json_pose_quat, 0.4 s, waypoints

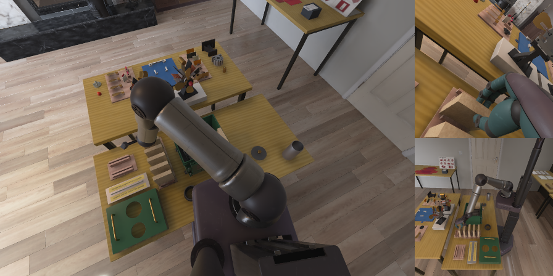R 478 392 140, 0 0 -100, 96 28 0, 14, tips 16 31 124, 24 60 125, 6 60 126, -10 40 62, -21 39 56. Base. Camera 7 148 981, 46 -7 -88, -14 -99 0
{"arm": {"position": [0.478, 0.392, 0.140], "rotation": [0.002, 0.599, 0.801, -0.001], "gripper": 0.014, "thumb": [0.016, 0.031, 0.124], "index": [0.024, 0.060, 0.125], "middle": [0.006, 0.060, 0.126], "ring": [-0.010, 0.040, 0.062], "little": [-0.021, 0.039, 0.056]}, "base": [0.000, 0.000, 0.000]}

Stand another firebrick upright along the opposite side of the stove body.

{"arm": {"position": [0.474, 0.384, 0.197], "rotation": [0.028, 0.547, 0.836, 0.035], "gripper": 0.001, "thumb": [0.017, 0.051, 0.117], "index": [0.022, 0.051, 0.122], "middle": [0.006, 0.048, 0.121], "ring": [-0.010, 0.041, 0.057], "little": [-0.021, 0.041, 0.052]}}
